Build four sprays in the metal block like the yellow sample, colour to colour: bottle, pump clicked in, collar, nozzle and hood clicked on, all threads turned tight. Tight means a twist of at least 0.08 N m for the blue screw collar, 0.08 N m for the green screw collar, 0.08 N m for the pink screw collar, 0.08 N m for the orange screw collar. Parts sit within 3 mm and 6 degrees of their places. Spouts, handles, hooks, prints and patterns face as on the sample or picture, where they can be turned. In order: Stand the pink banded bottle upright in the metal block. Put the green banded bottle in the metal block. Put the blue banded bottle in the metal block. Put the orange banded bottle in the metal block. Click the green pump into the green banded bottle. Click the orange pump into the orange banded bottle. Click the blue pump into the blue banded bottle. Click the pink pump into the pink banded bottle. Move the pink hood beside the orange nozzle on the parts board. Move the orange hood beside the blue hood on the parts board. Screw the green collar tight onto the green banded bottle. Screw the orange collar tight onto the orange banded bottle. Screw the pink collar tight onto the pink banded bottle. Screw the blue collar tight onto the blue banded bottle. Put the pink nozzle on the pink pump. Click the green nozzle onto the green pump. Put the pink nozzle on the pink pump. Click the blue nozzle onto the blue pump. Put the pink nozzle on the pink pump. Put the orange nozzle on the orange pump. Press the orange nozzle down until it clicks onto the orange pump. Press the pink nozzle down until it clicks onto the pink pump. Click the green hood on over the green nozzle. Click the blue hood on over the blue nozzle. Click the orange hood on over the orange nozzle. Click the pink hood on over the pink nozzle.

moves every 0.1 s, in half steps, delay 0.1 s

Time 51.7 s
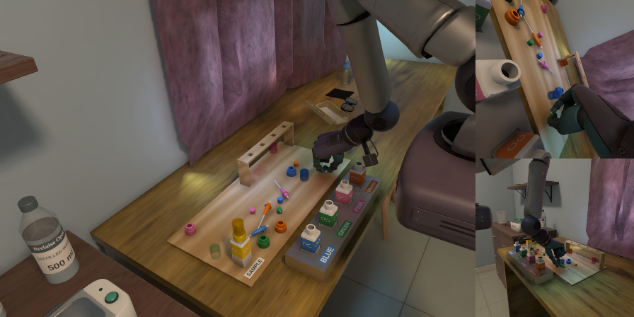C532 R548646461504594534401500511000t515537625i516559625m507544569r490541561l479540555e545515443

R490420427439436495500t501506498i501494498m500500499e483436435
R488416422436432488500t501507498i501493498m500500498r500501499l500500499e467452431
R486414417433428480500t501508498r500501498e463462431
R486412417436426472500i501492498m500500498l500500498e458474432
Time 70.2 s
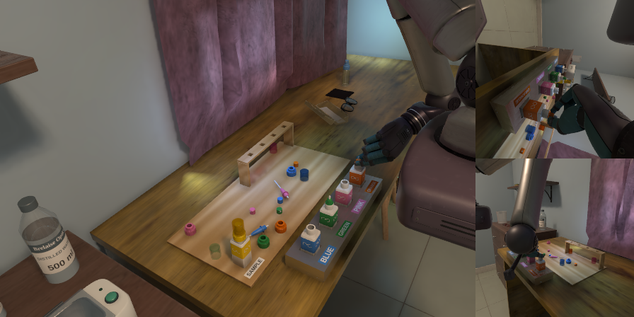C532 R566631447426558534458499409000t514536625i516557626m507544565r490542557l479541552e577520458

R500486500t500497500i499503500
R497474497500498500500t500495500i499505500
R480460490500490496500t500491499i499510499m500499503r500499504l500499503
R458460477497482492500t501494499i500507499m500498504e436450460
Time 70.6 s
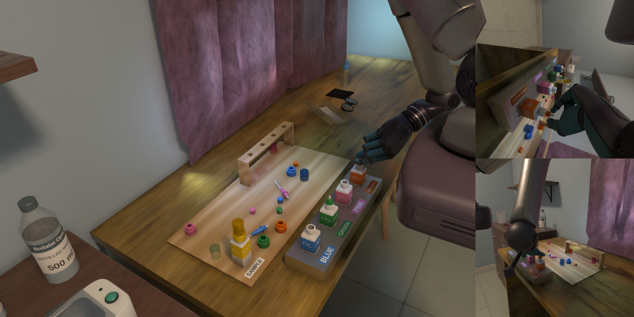C532 R566629447426558533458499409006t514532625i515561626m507544565r490542557l479541552e576518457

R417482461495464485500t501497499i500503499m499499507e400458448
R384514445495450479500t501500500r500500502l500500502
R359538433496440473500m499501504r500500502
R347548429498436471500m500500502l500500502
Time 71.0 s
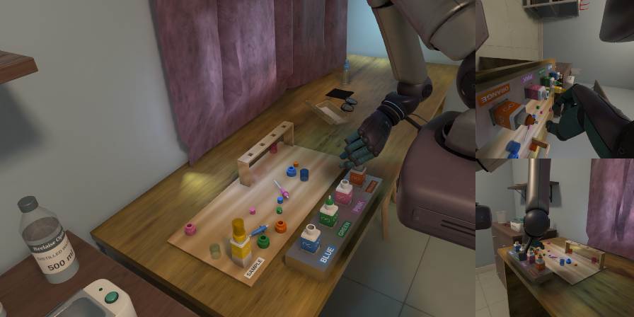C532 R551627440426566515479499402012t515527624i515566625m506543571r490541562l478540556e562511450

R343550425501434470500t500501500m500500502r500500502
R343552423504434469500m500501502r500500502l500500502
R343550423507434471500r500500502
R349548425509438471500m500501501r500500502
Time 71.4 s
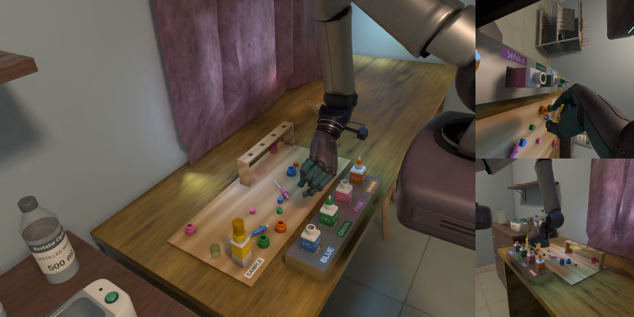C532 R524637426439578488518500402012t515528624i515566625m506543574r490541564l478540558e537512434

R374540437509448478500l501500501
R407530452508462484500r500499501
R448518473506478491500
Rl500499501
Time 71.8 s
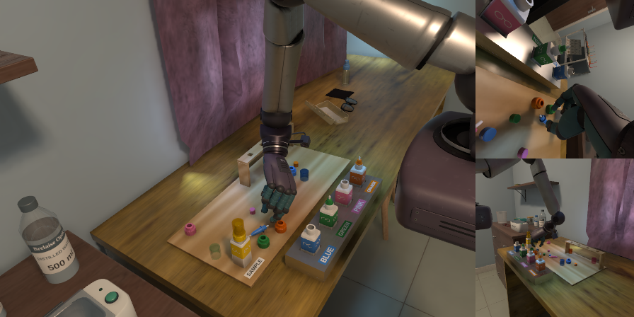C532 R504644416455586477546500411012t515528624i515566625m506544574r490541566l479540559e521517417

hold
R502498501
R502498501
hold
hold
